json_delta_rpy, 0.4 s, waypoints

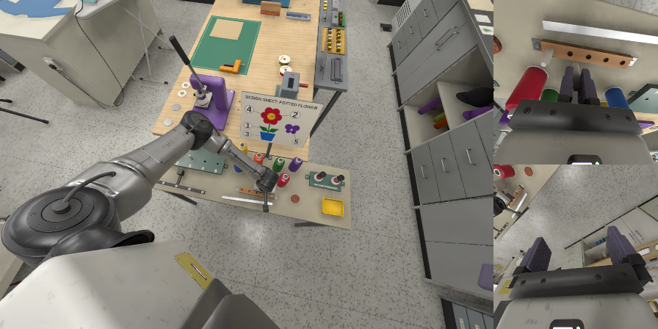R 384 -348 603, 0 0 -100, 0 -100 0, 94. L 393 83 94, 0 0 -100, -46 89 0, 12. Base. Head 39 69. Camera 204 35 895, 28 23 -93, 63 -77 0

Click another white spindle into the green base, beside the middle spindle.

{"right": {"position": {"x": -0.4, "y": 0.7, "z": -0.4}, "rotation": {"roll": 0.0, "pitch": 0.1, "yaw": 0.0}}, "left": {"position": {"x": -25.4, "y": 145.6, "z": 7.3}, "rotation": {"roll": 0.1, "pitch": 0.2, "yaw": 0.1}, "grip": 0.00}, "base": {"forward": 0.1, "left": 0.0, "turn_left": 0.0}}
